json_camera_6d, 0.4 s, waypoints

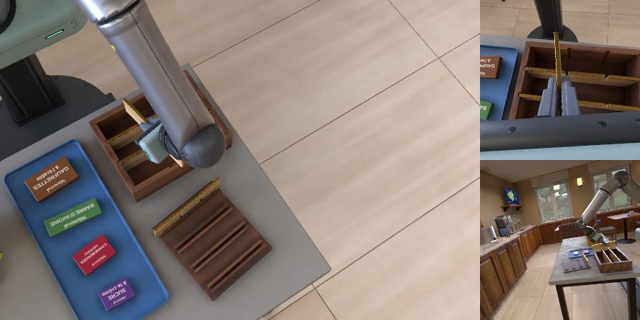R -174 -66 1106, -51 -19 84, 71 -64 29, 4. Camera 1148, 5 -36 -93
{"arm": {"position": [-0.174, -0.066, 1.106], "rotation": [-0.484, -0.746, -0.457, 0.712, -0.639, 0.289], "gripper": 0.004}}

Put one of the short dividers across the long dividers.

{"arm": {"position": [-0.186, -0.079, 1.132], "rotation": [-0.378, -0.825, -0.420, 0.828, -0.504, 0.245], "gripper": 0.000}}
